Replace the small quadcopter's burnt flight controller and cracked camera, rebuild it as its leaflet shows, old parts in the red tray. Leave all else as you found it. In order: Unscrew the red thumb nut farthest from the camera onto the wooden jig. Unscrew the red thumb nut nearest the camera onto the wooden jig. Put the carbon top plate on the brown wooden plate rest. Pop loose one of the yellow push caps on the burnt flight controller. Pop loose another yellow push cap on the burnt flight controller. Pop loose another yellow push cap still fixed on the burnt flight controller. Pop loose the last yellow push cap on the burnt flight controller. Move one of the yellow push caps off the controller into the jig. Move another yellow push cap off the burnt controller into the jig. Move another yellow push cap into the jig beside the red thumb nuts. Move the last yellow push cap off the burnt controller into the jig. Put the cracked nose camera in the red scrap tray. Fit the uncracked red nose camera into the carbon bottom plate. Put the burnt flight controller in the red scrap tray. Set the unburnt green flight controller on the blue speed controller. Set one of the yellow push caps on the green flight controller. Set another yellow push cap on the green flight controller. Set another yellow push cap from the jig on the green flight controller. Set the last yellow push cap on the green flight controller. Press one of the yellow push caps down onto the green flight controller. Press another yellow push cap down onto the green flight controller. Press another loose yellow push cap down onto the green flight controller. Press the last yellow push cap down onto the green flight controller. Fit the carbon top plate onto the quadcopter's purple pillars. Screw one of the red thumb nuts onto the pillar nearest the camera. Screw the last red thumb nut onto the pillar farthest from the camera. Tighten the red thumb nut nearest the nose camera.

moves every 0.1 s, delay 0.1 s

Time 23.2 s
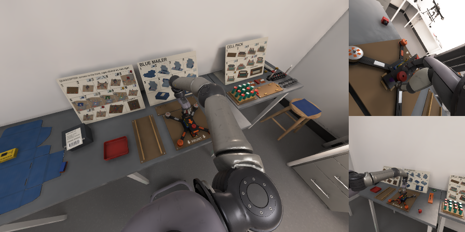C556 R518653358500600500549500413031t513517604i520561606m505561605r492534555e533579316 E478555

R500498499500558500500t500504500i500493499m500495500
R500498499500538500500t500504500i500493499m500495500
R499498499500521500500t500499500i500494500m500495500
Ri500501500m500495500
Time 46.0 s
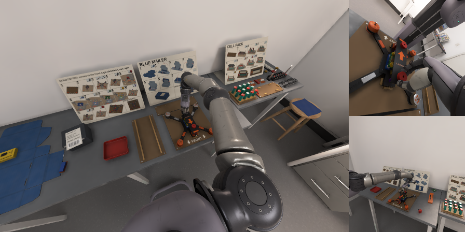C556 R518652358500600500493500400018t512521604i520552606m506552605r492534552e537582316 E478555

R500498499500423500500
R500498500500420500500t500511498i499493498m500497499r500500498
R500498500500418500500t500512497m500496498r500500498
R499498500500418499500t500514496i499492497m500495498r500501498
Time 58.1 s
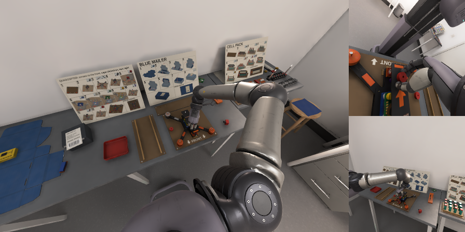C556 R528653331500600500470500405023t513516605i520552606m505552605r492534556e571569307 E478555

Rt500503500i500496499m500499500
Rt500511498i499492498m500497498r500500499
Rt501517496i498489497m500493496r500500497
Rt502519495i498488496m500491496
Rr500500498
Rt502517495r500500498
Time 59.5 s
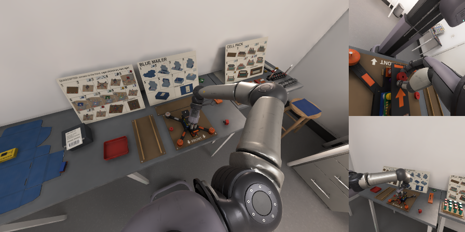C556 R528653331500600500470500405017t512521604i521551606m505550605r492534549e571569307 E478555

R500499500500451500500
R500499500500436500500
R500499500500426500500m499493497r499501499
R500499500500420500500
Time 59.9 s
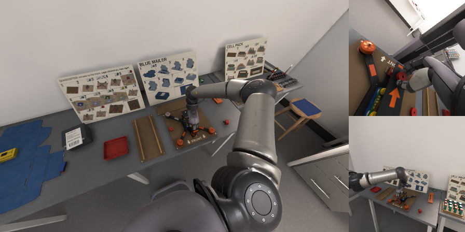C556 R529653331500600500520500402017t513521604i521551606m505550605r492535548e564568310 E478555

R499499501500418500500e481487505
R499499501500418500500
R498499501500418500500
R498499501500418500500
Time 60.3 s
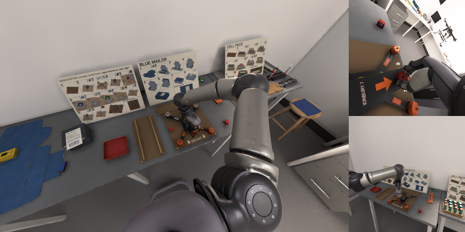C556 R529653331500600500588500452017t514521604i521551606m504550605r491536547e557565312 E478555

R497499501500417500500
R497499500500417500500
R497499500500417500500e526484484
R496499499499418500500
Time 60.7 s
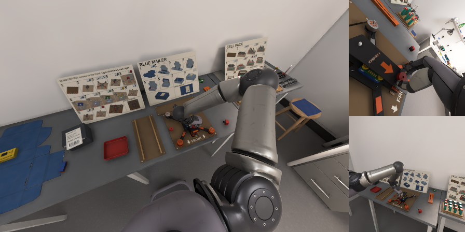C556 R529653332500600500593500537017t513521604i521551606m504550605r491536547e559559311 E478555

R496499498499418500500
R496499498500418500500
R496499497500418500500t501517496i497487495m501494498
R496499496500417500500
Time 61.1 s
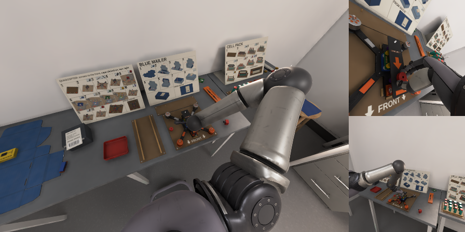C556 R529653332500600500531500595017t513520604i520551606m504550605r491536547e570554303 E478555

R496499496500417500500
R497499496500417500500
R498499495500417500500
R500500495500418499500
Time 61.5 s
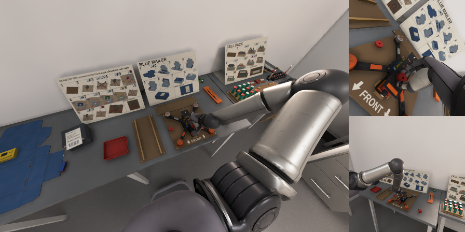C556 R527653332499600500446499584017t511519604i519550606m506550605r491536547e580549293 E478555

R501500495500418499500t504519495i499490496e508518502
R502500496499418499500e500525513
R502500497499418499500e488523523
R502499498499418500500
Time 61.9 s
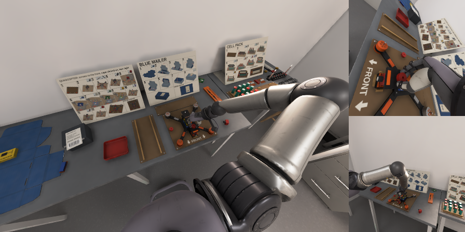C556 R527653332500600501401500512017t512520604i520550605m506549605r491536547e583553292 E478555

R502499498499418500500
R501499498499418500500
R500500499499418500500t502517495i497487495
R500500499499420500500t501512497i498490497m499495498
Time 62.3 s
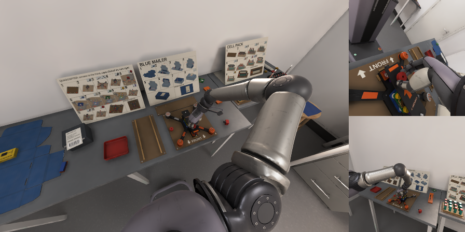C556 R529653331500600501428501431017t513521604i521551606m506551605r491536547e575559302 E478555

R500500500499429500500t500504499i499496499m500498499
R500500500499444500500t500499500i500501500m500501500
R499500500499475499500t500498500i500502500m500502500
R499500500500507499500t500496500i500502500m500503500
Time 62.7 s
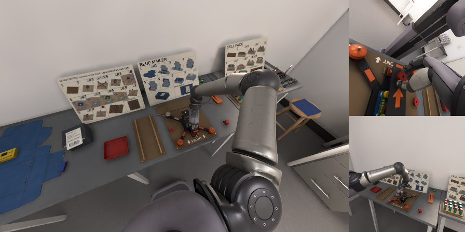C556 R529653331499600500492500400020t513520604i521554606m506552606r491536547e561560310 E478555

R499500499500539499500t500495500i500503500m500503500
R500499499501561500500i499508499m500509499r500499504
R499499499500574500500t500499500
R499498498500580500500t500501500i499504499m500505500r500499504
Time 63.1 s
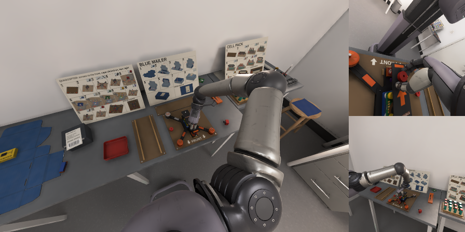C556 R529653331501600501456501410031t513516604i520560606m506559605r491535549e564560308 E478555

R498499498500582501500m500501500r500499504
R498499499500582501500i500499500m500499500r501499504
R497499499500582502500t500501500r501499503
R497498499500582502500
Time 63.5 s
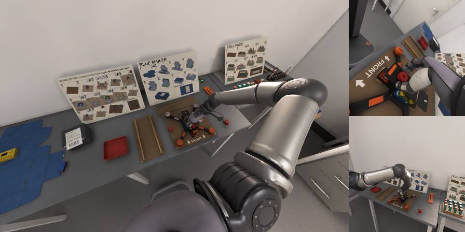C556 R529653331501600501403501476032t513517604i520562605m505562605r492534554e579558298 E478555

R497498499500582501500r500500501
R499498500500582501500e492474494
R501499501501582500500e486482504
R503500501501582499500
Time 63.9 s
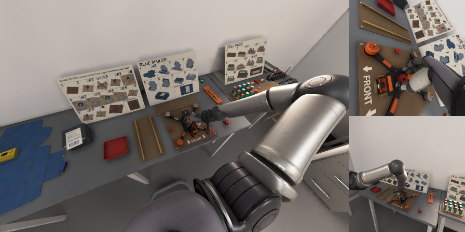C556 R527653331499600499420500559031t513517604i520561605m505561605r492534555e583551291 E478555

R504500499500582498500e481505520
R503500498500582498500
R503500498500582498500
R502500498500582498500
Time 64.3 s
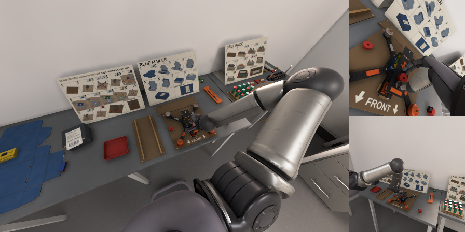C556 R528653332499600500495500600031t513517604i520561605m506561605r492534555e577550296 E478555

R501500498500581499500
R499500498500581499500
R498499497500581499500
R497499497500582499500
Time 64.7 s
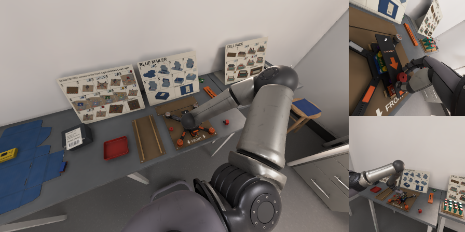C556 R529653332499600500574500568031t513517604i520561605m506561605r492534555e566555306 E478555

R497499497500582499500
R497499497500582500500
R497499497500582500500
R498499498500582500500
